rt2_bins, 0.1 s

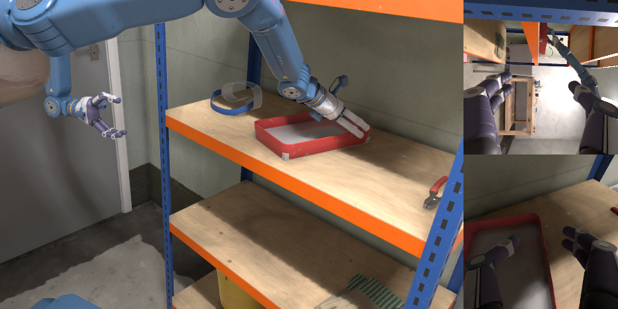R 611 -698 1019, 61 -55 -57, -67 -74 -1, 70, tips 0 -44 145, 12 43 147, -12 43 147. L 430 -40 954, 6 -100 2, -1 2 100, 90, tips 0 54 145, 12 -53 147, -12 -53 147. Camera -401 -839 1404, 80 39 -45, 46 -89 4

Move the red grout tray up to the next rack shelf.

0 122 133 133 128 127 123 113 128 128 128 128 128 128 128 128 128 128 128 128 128 128 128 71 128 128 128 128 128 128 128 128 128
